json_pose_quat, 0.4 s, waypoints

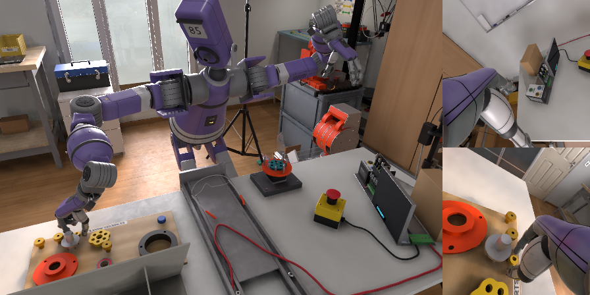R 432 -590 24, 0 0 -100, -45 -90 0, 14, tips 15 26 125, 15 67 125, 6 43 74, -10 40 66. L 380 372 335, 0 0 -100, -94 -34 0, 96, tips 15 12 123, 21 -106 124, 4 -106 125, -13 -107 122. Base. Camera 1212 -469 688, -79 35 -50, 41 91 -1
{"right": {"position": [0.432, -0.590, 0.024], "rotation": [0.001, -0.973, 0.229, -0.001], "gripper": 0.014, "thumb": [0.015, 0.026, 0.125], "index": [0.015, 0.067, 0.125], "middle": [0.006, 0.043, 0.074], "ring": [-0.010, 0.040, 0.066]}, "left": {"position": [0.380, 0.372, 0.335], "rotation": [0.001, 0.818, -0.575, 0.000], "gripper": 0.096, "thumb": [0.015, 0.012, 0.123], "index": [0.021, -0.106, 0.124], "middle": [0.004, -0.106, 0.125], "ring": [-0.013, -0.107, 0.122]}, "base": [0.000, 0.000, 0.000]}

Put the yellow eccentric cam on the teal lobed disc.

{"right": {"rotation": [0.001, -0.974, 0.228, -0.001], "gripper": 0.006, "thumb": [0.015, 0.032, 0.125], "index": [0.015, 0.062, 0.125], "middle": [0.006, 0.043, 0.075]}}
